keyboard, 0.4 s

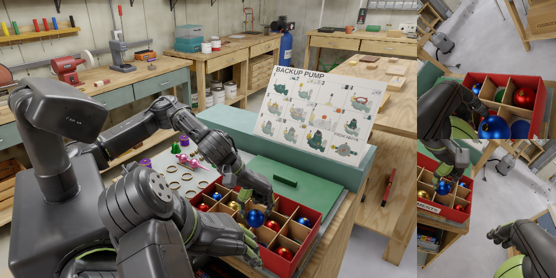R -2 407 303, 0 100 0, 87 0 49, 96, tips 15 -12 123, 21 106 124, 4 106 125, -13 107 122, -28 104 102. L 109 532 548, 0 100 -6, -99 -1 -10, 26, tips 15 -18 124, 15 -75 125, 6 -44 67, -10 -41 59, -22 -41 54. Base. Camera 1531, -1 48 87, 100 3 0

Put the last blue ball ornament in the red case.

R> w1 L> d13 f57 s11 x15
